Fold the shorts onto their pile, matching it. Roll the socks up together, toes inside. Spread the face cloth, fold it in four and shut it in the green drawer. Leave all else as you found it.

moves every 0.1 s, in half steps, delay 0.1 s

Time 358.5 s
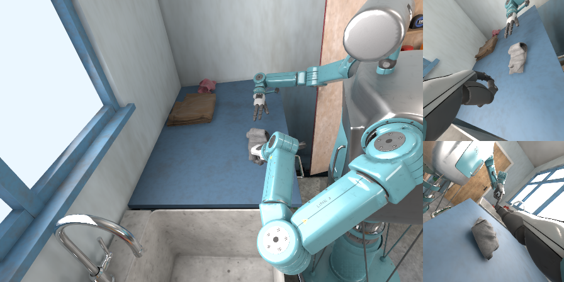C538 R532684515488589456475454415030t557604574i527643597m504653602e602640526 L520667416496600506553507416000t533422595i529390621m505460564e518633322

R491538491495492504500
R495536494497494502500t498501500
R498532494497494500500t500500499
R498530494t500500499
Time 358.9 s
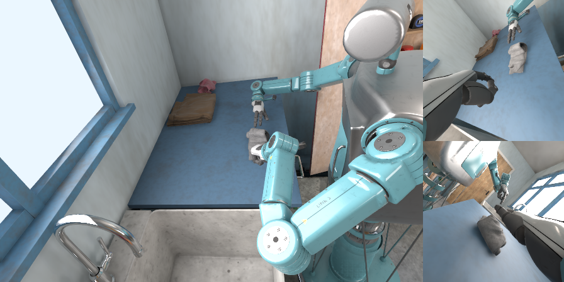C538 R531692513489587452481450415029t556604574i527643597m504653602e594643521 L520667416496600506553507416000t533422595i529390621m505460564e518633322

R499528496500500500500t501500500
R500526497t500500501
R499524496
R498518494t499500500
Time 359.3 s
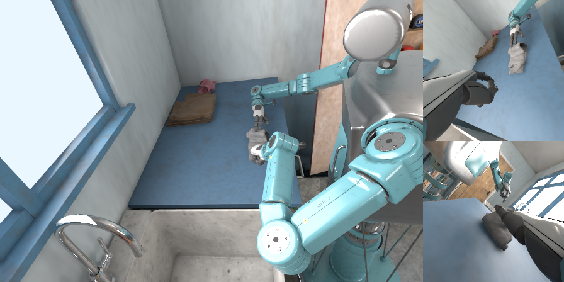C538 R531697512489587451481450416030t556604574i527643597m504653602e589644518 L520667416496600506553507416000t533422595i529390621m505460564e518633322

R497514492t501500500
R496510488t500500499
R495508484
R495506479t499500500
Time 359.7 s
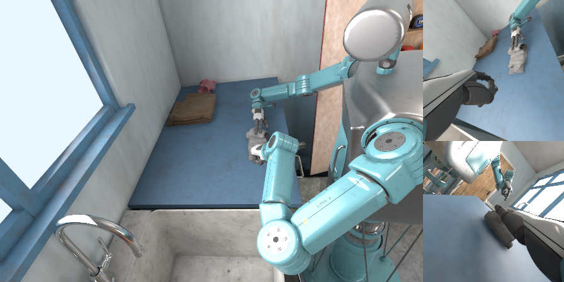C538 R530700509489587451481450415030t556604574i527644597m504653602e588645517 L520667416496600506553507416000t533422595i529390621m505460564e518633322

R495504476
R495502476e515506504
R495502476
R495500476
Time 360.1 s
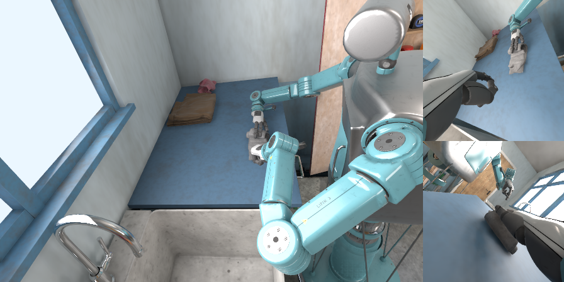C538 R529701504490587451481450415030t555604574i527644597m504653602e591647517 L520667416496600506553507416000t533422595i529390621m505460564e518634322

R495500476
R495502476
R495500476
R495500476
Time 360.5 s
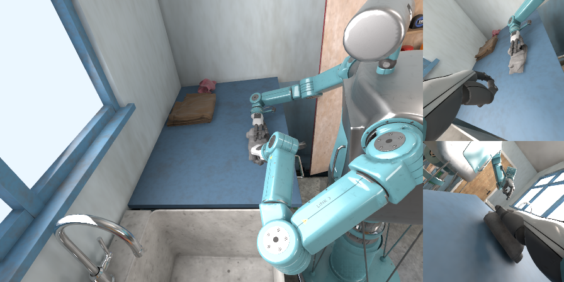C538 R528701499489587451481450415030t555604574i527644597m504653602e593649516 L520667416496600506553507416000t533422595i529390621m505460564e518633322

R495500476
R494502478
R495502479
R496500478
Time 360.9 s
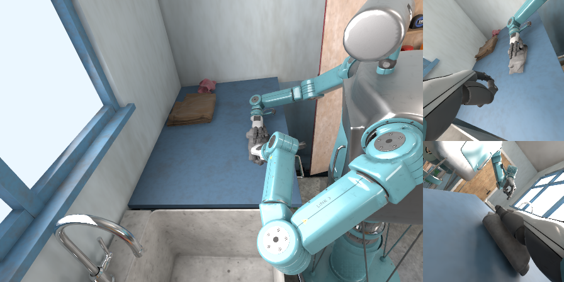C538 R527702494489587451481450415030t555604574i527644597m504653602e595650516 L520667416496600506553507416000t533422595i529390621m505460564e518633322

R496500478
R495500479
R495500479
R496500481
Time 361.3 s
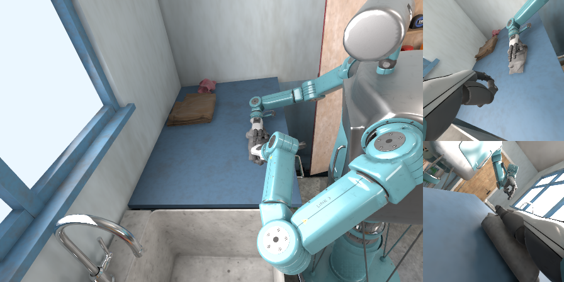C538 R526701490489587451481450415030t555604574i527644597m504653602e596651515 L520667416496600506553507416000t533422595i529390621m505460564e518633322

R498500484
R499500491
R498500497
hold
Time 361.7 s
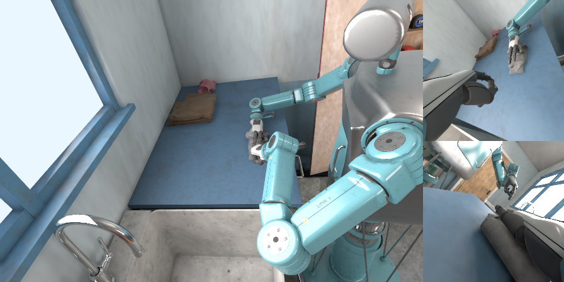C538 R525702487489587451481450415030t555604574i527644597m504653602e596652514 L520667416496600506553507416000t533422595i529390621m505460564e518633322

hold
hold
R500490500
R500480500503500500500
R501472502503502500500
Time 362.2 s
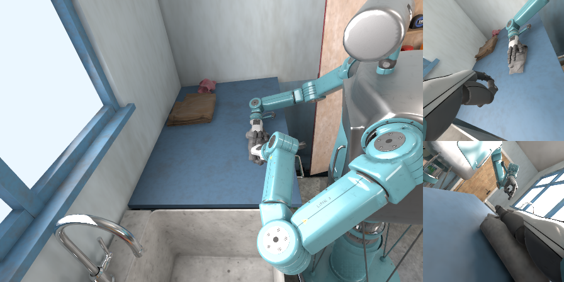C538 R525701487489587451481450415030t555604574i527644597m504653602e596652515 L520667416496600506553507416000t533422595i529390621m505460564e518634322

R501468502503502500500
R500464503504502499500e513482521
R501460504506504498500
R501456509509508496500
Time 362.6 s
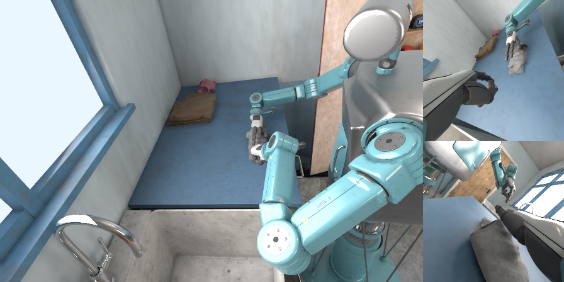C538 R525694487489588454480453414030t555604574i527644597m504653602e599650518 L520667416496600506553507416000t533422595i529390621m505460564e518634322

R504454512511510495500
R507452520512512496500
R509450526514512495500
R510450530512512496500
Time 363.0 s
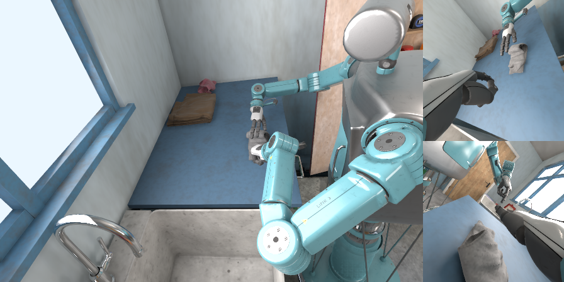C538 R526684490489592462473461412030t555604574i527644597m504653602e604645523 L520667416496600506553507416000t533422595i529390621m505460564e518634322

R508452531512510496500
R508456531512510496500
R508462529509508496500
R505478516504504499500
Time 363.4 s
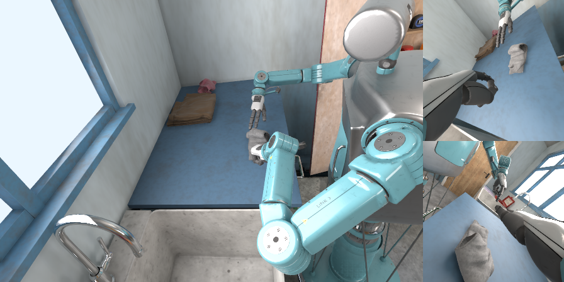C538 R528674497489596473464470411030t555604574i527644597m504653602e609638529 L520667416496600506553507416000t533422595i529390621m505460564e518634322

R502492506
R500500500500500500500
hold
Rt501500500
Rt511492504i499495505m500498502
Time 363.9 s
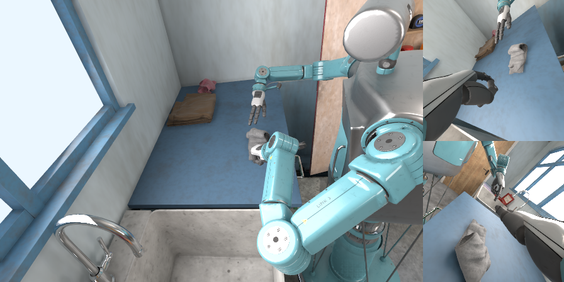C538 R529671499489596475462472412030t555604574i527644597m504653602e610636530 L520667416496600506553507416000t533422595i529390621m505460564e518634322

Rt523467520i497485514m500487511
Rt514437539i496476521m500473519
Rt481414546i496469522m500461520
Rt442411532
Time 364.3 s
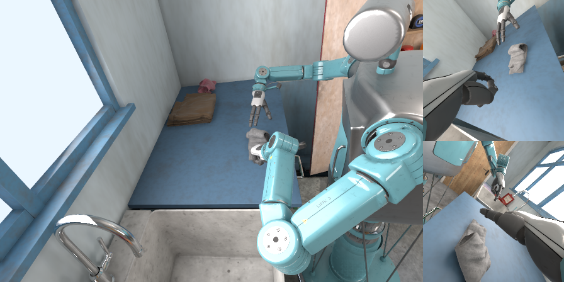C538 R529671499489596475462472412051t577565600i523627613m505635616e610636530 L520667416496600506553507416000t533422595i529390621m505460564e518634322

Rt448439515i498484508m500480506
Rt464467500m500490502
hold
R500500500500502500500t492502500i500497501m500494500
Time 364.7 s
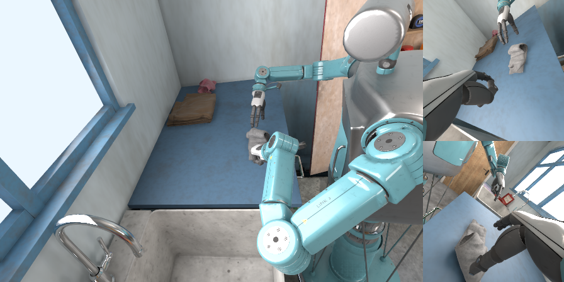C538 R529671499489596475462472412096t521491624i521606624m505608626e610636530 L520667416496600506553507416000t533422595i529390621m505460564e518634322

R502502503500506500500t496510500i500492501m500491499
R506504505500510500500t497512501i500489501m500488500
R506506505500514500500t499511500i500487500m499488500
R506508505500516500500t500511500i500489500m499488500
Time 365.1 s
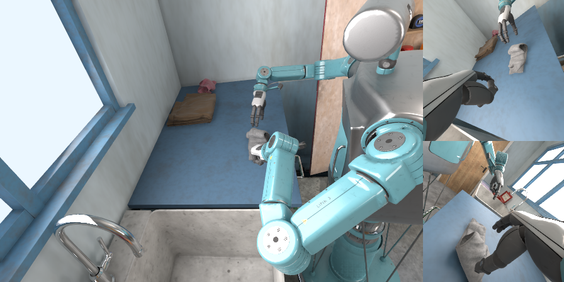C538 R529672500488596475458472414082t515500625i521596626m505597625e612635530 L520667416496600506553507416000t533422595i529390621m505460564e518634322

R506510508500516500500t500511500i500488500m500488500
R506512508498516501500t500510500i500489500m500488500
R506516505498518501500t500504500i500497500m500499500
R505516504500520500500t501517498i500489499m500495499e527486507
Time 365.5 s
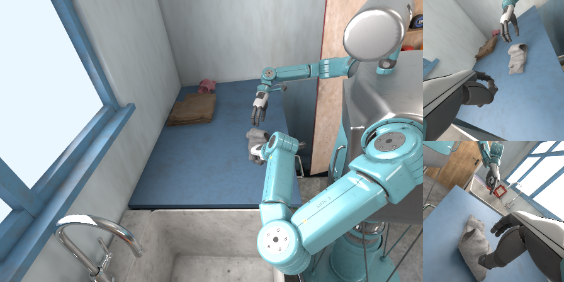C538 R530674502484596476447472420056t515512625i521582625m504583625e618634531 L520667416496600506553507416000t533422595i529390621m505460564e518634322

R504516502500518500500t500501500i500498500m500497500
R503518500500514500500t500509499i500492499m500494499
R500520500500508500500t499494500i500502500m500498500
R500522500i500502500
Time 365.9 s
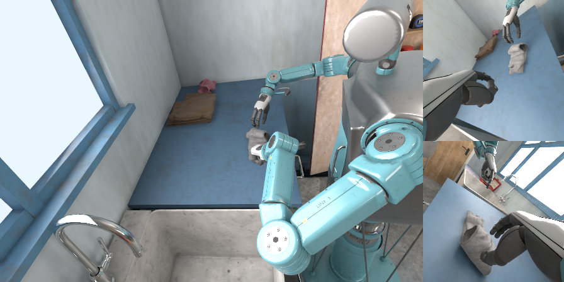C538 R531678502482596479438472427043t515519624i521576625m504579625e623632532 L520667416496600506553507416000t533422595i529390621m505460564e518634322

R500524500
R500524500
R500526500
R500526500
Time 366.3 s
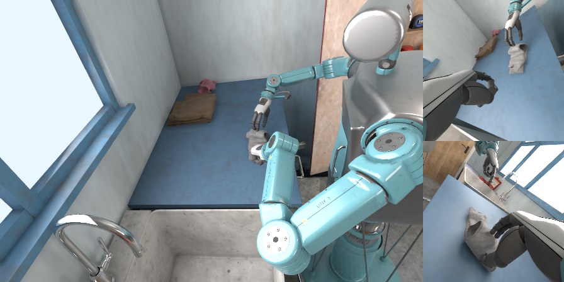C538 R531683502482596479438472427049t515514624i521579625m504579625e623635531 L520667416496600506553507416000t533422595i529390621m505460564e518634322

R499526498
R499524498
R499524498
R499522498
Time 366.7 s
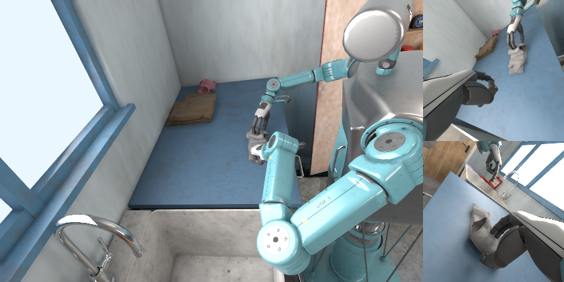C538 R531689502482596479438472427050t515514624i521579625m504579625e622638529 L520667416496600506553507416000t533422595i529390621m505460564e518634322

hold
R500504500
hold
Rm500500501
R498502501t500503500i500498500m500498500
R497504500497502502500t500505500i500495500m500495500
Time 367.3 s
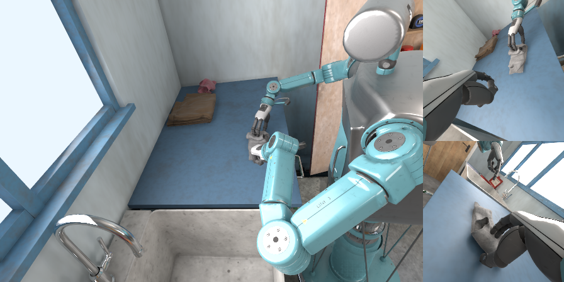C538 R531691502482596479438472427050t515514624i521579625m504579625e622639529 L520667416496600506553507416000t533422595i529390621m505460564e518634322

R496504498495502504500m500495500
R498504497494500505500t500504500i500496500m500495500
R498504497494500505500t500504500i500496500m500495500
R498504497494500505500i500496500m500495500
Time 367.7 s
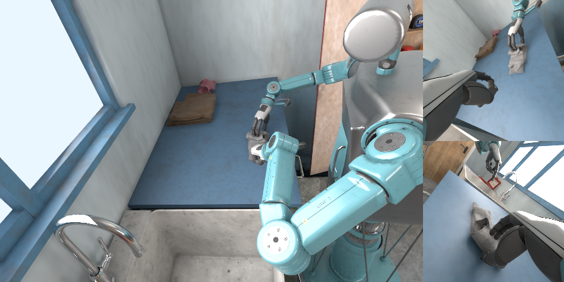C538 R530691501479595476438468428041t515519624i521575625m504575625e622640528 L520667416496600506553507416000t533422595i529390621m505460564e518634322

R496504495492500506500t500503500i500496500m500495500
R496504495491500509500t500503500i500496500m500495500
R496504495490500510500i500496500m500495500
R496504495487500509500t500503500i500496500m500495500
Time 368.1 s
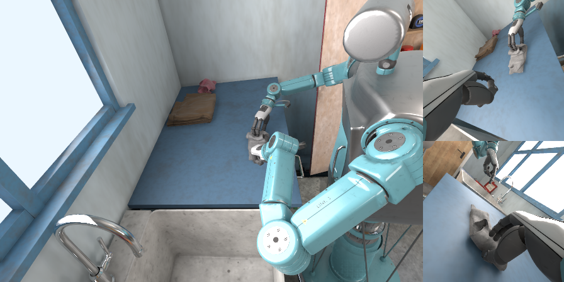C538 R529691500474592470440461430032t515523624i521570625m504569625e623643527 L520667416496600506553507416000t533422595i529390621m505460564e518634322

R496504495485500511500i500496500m500495500
R496506495487500512500t500502501i500496500m500495500
R496506495488500511500t500502501i500496500m500495500
R496506495492500506500t500502501i500496500m500495500
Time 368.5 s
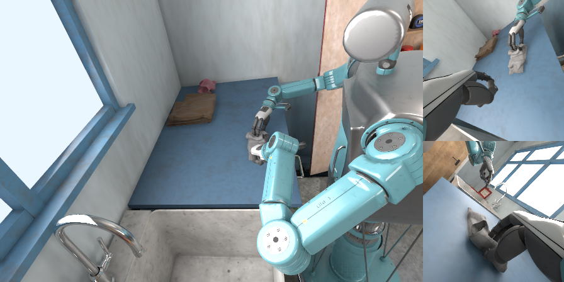C538 R528691499467586462443450435024t515526624i521566625m504564625e623647524 L520667416496600506553507416000t533422595i529390621m505460564e518634322

R495506494t500503500i500496500m500494500
R494506492t500504500i500495500m500494499
R494506492t500504500i500495500m500494499
R495506494t500504500i500495500m500493499
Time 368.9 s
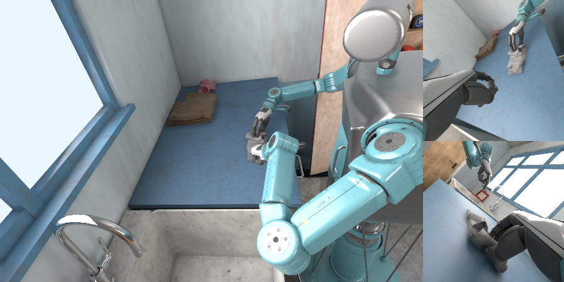C538 R527691498465584459445446437016t515530624i521562625m504560626e623649522 L520667416496600506553507416000t533422595i529390621m505460564e518634322

Rt500505500i500494500
R500506497t500501499i500493499m500499499
Ri500492499
R500506497500498500500i500491499
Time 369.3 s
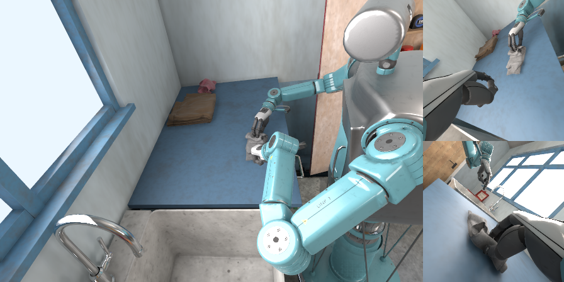C538 R527691498464584459445446437012t515531625i521559626m504557627e622649522 L520667416496600506553507416000t533422595i529390621m505460564e518634322

Rt501516496i499489496m500492498
Rt503531489i498480490m501488495
R500506500t505541481i498474485m501484493
Rm501485492
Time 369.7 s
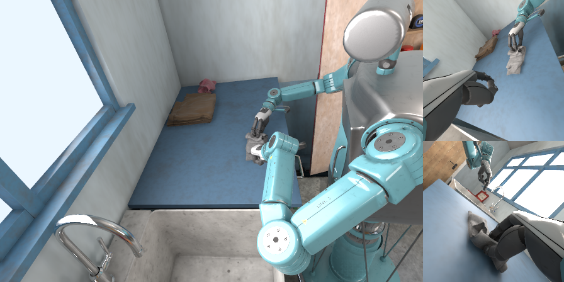C538 R527691497464584458445445437007t515533624i521555626m504556626e622649522 L520667416496600506553507416000t533422595i529390621m505460564e518634322

hold
Rt505537481i498473486
R500502500505498494500m500484492
R501496502512496489500i498472486
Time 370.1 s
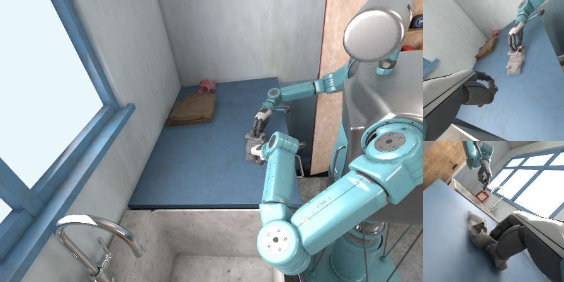C538 R527691497465584459445446436005t515536624i521556626m505556626e622649522 L520667416496600506553507416000t533422595i529390621m505460564e518634322

R501490502516496488500e494468522
R501488502518496487500
R501486502517494485500t505538480
R500486500517494485500
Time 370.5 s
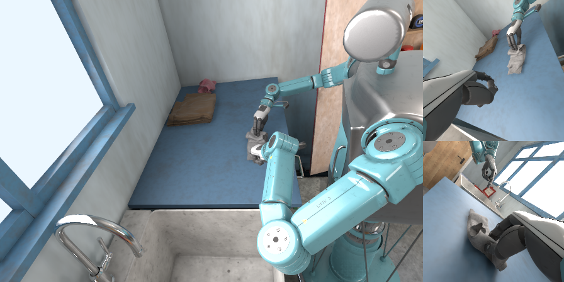C538 R527689498474591468443458429004t516535624i521554626m509554625e621644526 L520667416496600506553507416000t533422595i529390621m505460564e518634322

R499484498519492486500t505539480m496485493
R498484497519492486500
R498484497521492485500i497474486
R499484496521492485500i497474486
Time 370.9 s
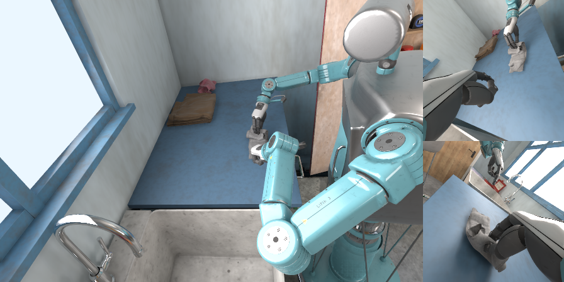C538 R527686498485597480443475421004t516534624i521553625m509553625e616639529 L520667416496600506553507416000t533422595i529390621m505460564e518634322

R498484494522492486500
R496486491522490486500t505541479
R496486491522490486500m496486493
R496486488524490485500
